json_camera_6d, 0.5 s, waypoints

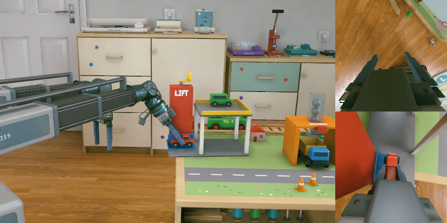R 53 112 1398, 56 79 24, 6 26 -96, 29. L -262 134 1467, -1 97 26, 69 20 -70, 80. Camera 1012, 1 -96 -26
{"right": {"position": [0.053, 0.112, 1.398], "rotation": [0.826, -0.555, -0.100, 0.056, 0.258, -0.965], "gripper": 0.029}, "left": {"position": [-0.262, 0.134, 1.467], "rotation": [0.728, -0.172, 0.664, 0.686, 0.197, -0.701], "gripper": 0.080}}

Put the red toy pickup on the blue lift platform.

{"right": {"position": [0.053, 0.113, 1.399], "rotation": [0.830, -0.549, -0.100, 0.055, 0.259, -0.964], "gripper": 0.041}, "left": {"position": [-0.262, 0.134, 1.467], "rotation": [0.728, -0.173, 0.664, 0.686, 0.197, -0.701], "gripper": 0.080}}
